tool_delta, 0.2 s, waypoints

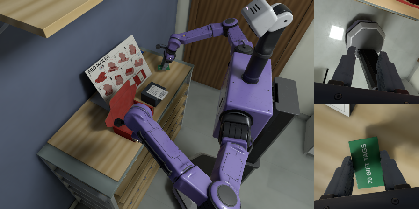R 65 1002 1176, -30 95 -3, -9 0 100, 44. L -30 774 467, 9 97 24, 35 -26 90, 36. Base. Camera 1927, 2 77 64, 100 -2 0

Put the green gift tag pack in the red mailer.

R501500500500500500495 L501500500 B500500500
